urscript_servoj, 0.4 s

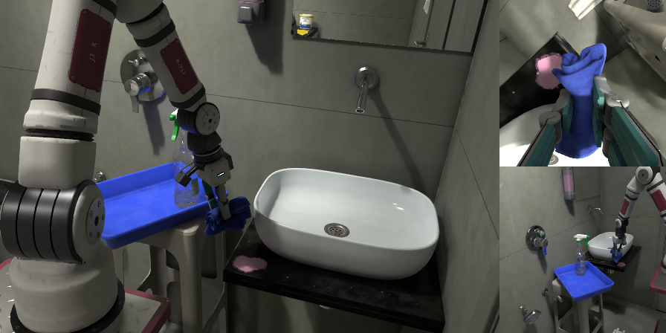R joints -13 25 -28 133 17 13 12, 716 -110 845, 18 -17 -97, 64 76 -1, 18. Torso joints 338. Camera -118 -404 1382, 87 24 -43, 29 -96 5
servoj([-0.2323, 0.4346, -0.4882, 2.3159, 0.3033, 0.2336, 0.2156])
rq_move(217)
set_torso([0.338])

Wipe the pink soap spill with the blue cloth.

servoj([0.1040, 0.5863, -0.2418, 2.2919, 0.3544, 0.0381, 0.0766])
rq_move(233)
